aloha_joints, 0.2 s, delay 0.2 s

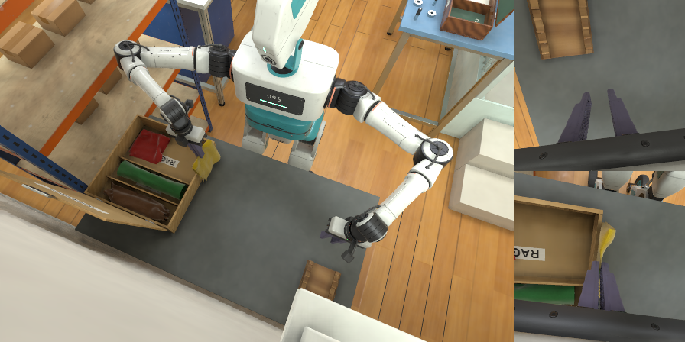R joints 113 68 -102 130 -74 84 -116, 338 -228 954, 1 15 -99, 4 99 15, 4. L joints 103 63 -100 92 -70 85 28, 474 318 943, -1 -26 -97, 0 -97 26, 30. Torso joints 324. Base. Camera 752 183 1983, -37 -16 -91, -35 94 -2
[1.806, 1.104, -1.749, 1.605, -1.230, 1.487, 0.482, 0.23, 1.971, 1.184, -1.782, 2.270, -1.288, 1.463, -2.032, 0.03, 0.324, 0.000, 0.000, 0.000]

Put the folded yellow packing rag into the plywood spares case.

[1.806, 1.103, -1.749, 1.605, -1.231, 1.487, 0.483, 0.23, 1.958, 1.266, -1.783, 2.265, -1.302, 1.481, -2.113, 0.00, 0.324, 0.000, 0.000, 0.000]
